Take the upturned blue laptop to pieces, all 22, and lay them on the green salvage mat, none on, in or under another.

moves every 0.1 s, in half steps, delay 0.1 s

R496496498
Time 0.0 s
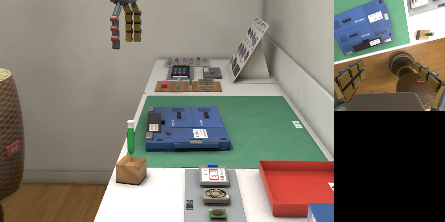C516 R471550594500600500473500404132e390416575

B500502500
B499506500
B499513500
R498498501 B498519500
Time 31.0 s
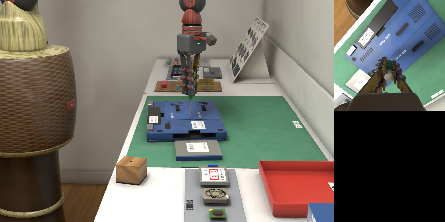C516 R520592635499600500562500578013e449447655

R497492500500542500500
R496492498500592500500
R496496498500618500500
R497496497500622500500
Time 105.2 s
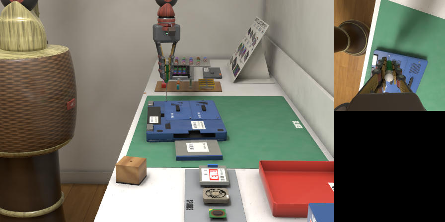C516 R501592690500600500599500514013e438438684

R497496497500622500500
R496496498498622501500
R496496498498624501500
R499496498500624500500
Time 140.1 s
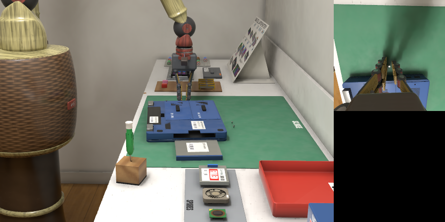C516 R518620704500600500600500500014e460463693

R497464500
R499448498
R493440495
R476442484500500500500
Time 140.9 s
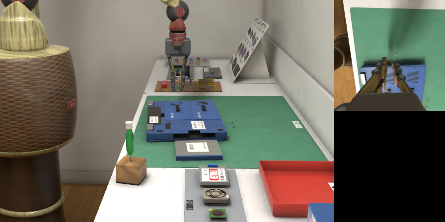C516 R510605698501600500600499500014e450449689

R462522472
R482518489
hold
hold
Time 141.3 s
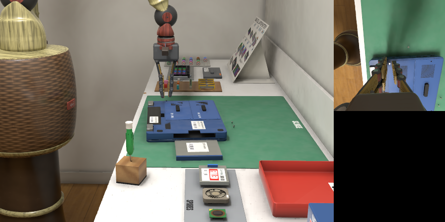C516 R501609692500600500600500500014e448449686

hold
hold
hold
R500506500
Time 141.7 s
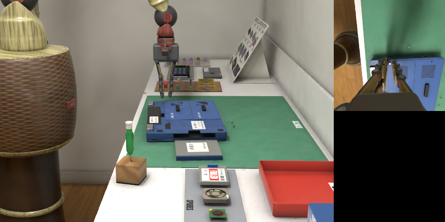C516 R501609692500600500600500500014e448449686

R500514500
R499516498
R499512498
R496506498
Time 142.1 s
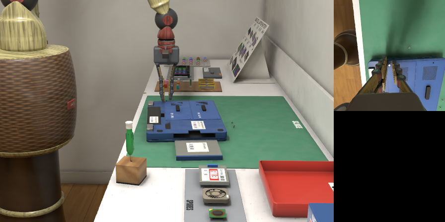C516 R501612692500600500600500500014e450451686

R496502498
hold
hold
R497498500500498500486
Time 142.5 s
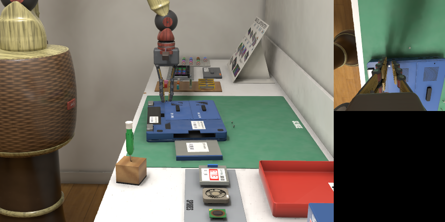C516 R501613692500600500600500500014e450452686

hold
hold
hold
hold
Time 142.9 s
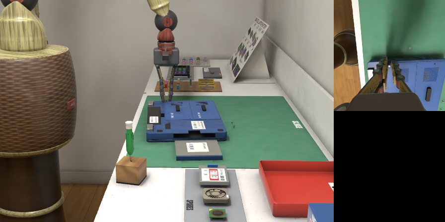C516 R501613692500600500600500501007e450452686

hold
hold
hold
hold
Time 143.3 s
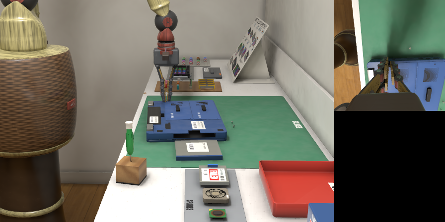C516 R501613692500600500600500501004e450452686

hold
R497494497
R497490497
R499484498
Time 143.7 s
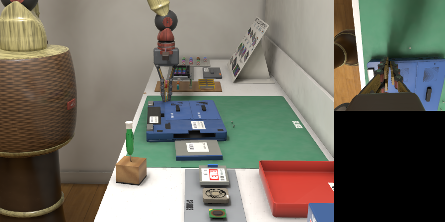C516 R501613692500600500600500501004e450452686

R499478498
R497480500
R497488500
hold
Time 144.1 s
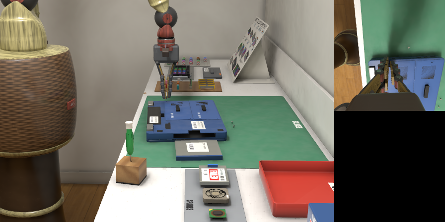C516 R501610692500600500600500501004e448449686

hold
hold
R507486523
R517480547
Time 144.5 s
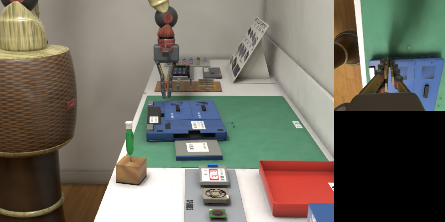C516 R501610692500600500600500501004e449449686

R523496557
R518524551500502500500
R511542531
R502544509
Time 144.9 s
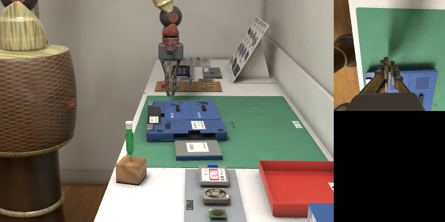C516 R506612704500600499600500500004e451452692

R496536495
R496526495
R497514500
R497506500500500500510
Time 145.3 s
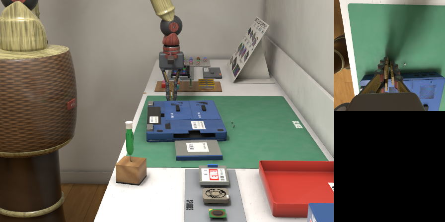C516 R506620704500600500600500500004e455458693

R497500500500500500508
hold
R499498498
hold
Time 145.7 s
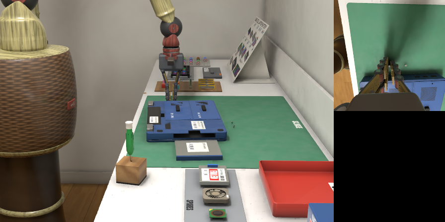C516 R506620704500600500600500500009e455459694

hold
hold
hold
hold
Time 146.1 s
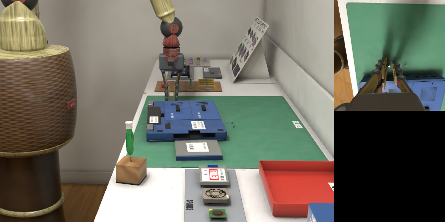C516 R506620704500600500600500500014e455459694

R496482498
R497464500
R499448498
R495440497500500500516
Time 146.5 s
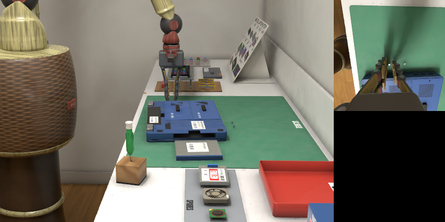C516 R506616704500600500600500500014e454457693

R483442483
R467448465
R451462444
R440478431
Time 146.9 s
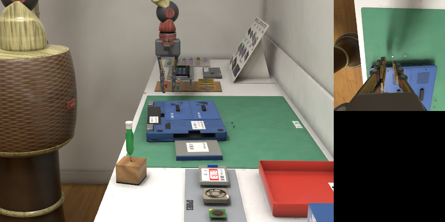C516 R502605699501600500600499500023e447448690

R433498426
R437510430500498500500
R453522449
R471526470
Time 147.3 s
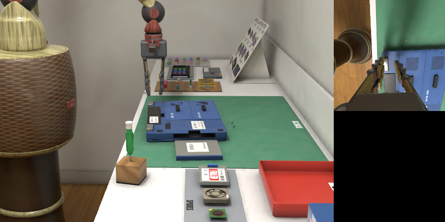C516 R489606685501600501600499501030e441443682

R487518488
hold
hold
hold
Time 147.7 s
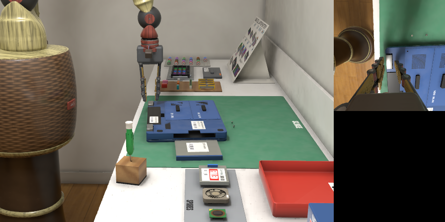C516 R487609682500600500600500501030e442444680

R499504498
R499512498
R499514498
R499510498
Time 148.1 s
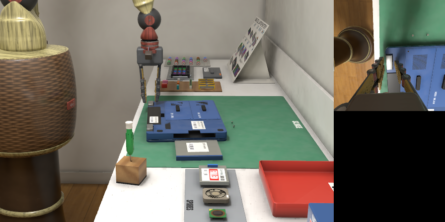C516 R487611682500600500600500501030e443445680

R497506500
hold
hold
R499496498500500500480
hold
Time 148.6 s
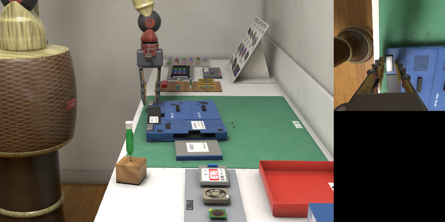C516 R486613682500600500600500501030e444447680

hold
hold
hold
hold
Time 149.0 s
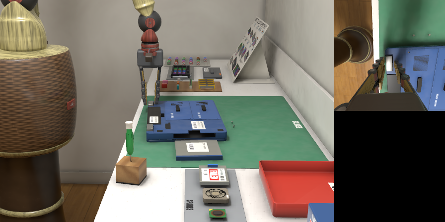C516 R487613682500600500600500501024e444447680

hold
hold
hold
hold
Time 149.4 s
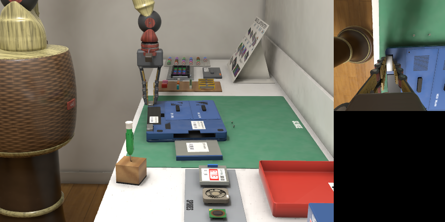C516 R487613682500600500600500501018e444447680

R499494498
R499484498
R499472498
R496476498
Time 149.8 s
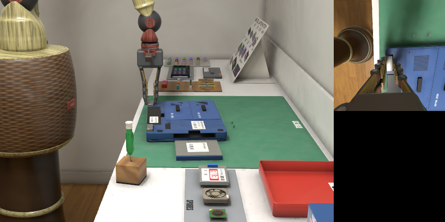C516 R487612682500600500600500501018e444446680

R496490498
hold
hold
hold
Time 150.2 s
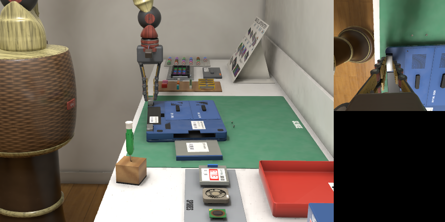C516 R487609682500600500600500501018e442445680

R496496498
hold
R496496498
hold
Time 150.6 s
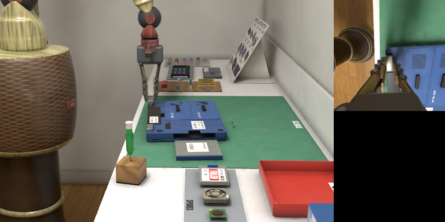C516 R487609682500600500600500501018e442444680

hold
R499490498
R498482501
R503470519
R507464542
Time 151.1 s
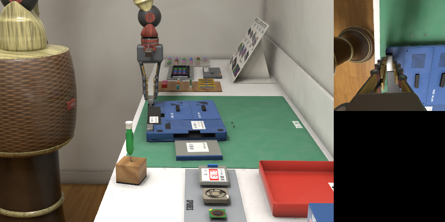C516 R487608682500600500600500501018e441443680

R514476570
R519496589e518510551
R517520578e531526547
R513536552502502499500e535534534
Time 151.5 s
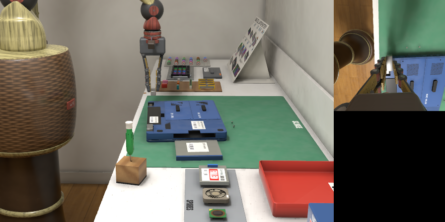C516 R489604696500600499600500501018e440442688

R504548523e536540519
R498546504e533540511
R496540498e529534506
R496528498502500499510
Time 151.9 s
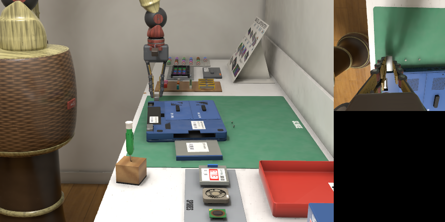C516 R492613703500600499600500500018e446449693

R499516498500500500507
R499506498500500500500
hold
R496498498
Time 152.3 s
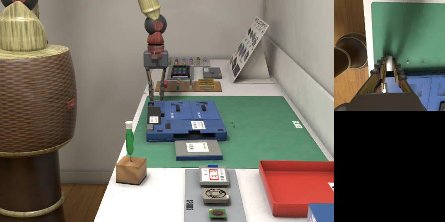C516 R492618703500600500600500500020e449452694

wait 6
R499496498
hold
hold
R499498498
hold
R497496500
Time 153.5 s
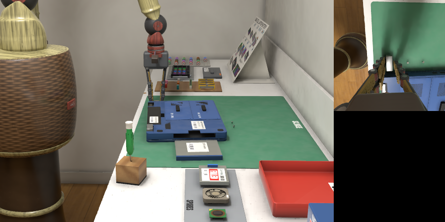C516 R492618703500600500600500500025e449452694

R497484500
R497472500
R499458498
R498452491500500500505
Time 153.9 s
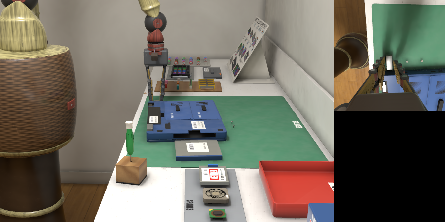C516 R492615703500600500600500500025e448451693

R497452463
R495458427
R494470399
R492480385
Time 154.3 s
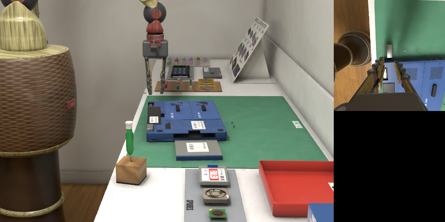C516 R491606693500600500600500500030e443444688

R491486377
R492490375
R492494375
R492494375
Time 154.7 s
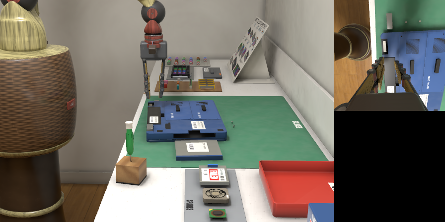C516 R490604667500600501600500500030e441441673

R492496372
R492500372
R492504372
R492506375497498500500
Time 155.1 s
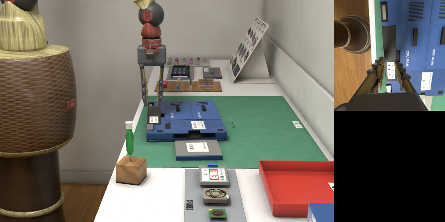C516 R489603641500600501600500500030e439442658

R491508380
R493512392
R496518413
R497522442
